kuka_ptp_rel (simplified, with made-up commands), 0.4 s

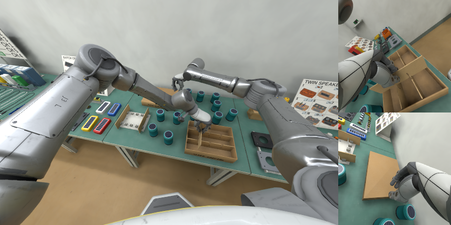R joints 66 44 -63 81 72 -51 11, 792 -164 156, -1 1 -100, 78 62 0, 17, tips 16 34 134, 25 67 135, 7 67 136, -11 43 71. L joints 99 12 -118 84 -6 19 92, 457 -239 119, -3 -7 -100, 34 94 -8, 0, tips 17 -42 134, 26 -56 136, 7 -57 135, -11 -46 60. Torso joints 740. Base. Camera 136 -14 657, 66 -9 -74, -14 -99 0

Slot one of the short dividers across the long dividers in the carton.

R: PTP_REL {A1 0.08, A2 -1.26, A3 -0.23, A4 -1.52, A5 -2.35, A6 -0.03, A7 3.46}
R: GRIP(17.3)
L: PTP_REL {A1 -0.04, A2 -0.14, A3 -0.05, A4 -0.15, A5 0.04, A6 0.01, A7 -0.01}
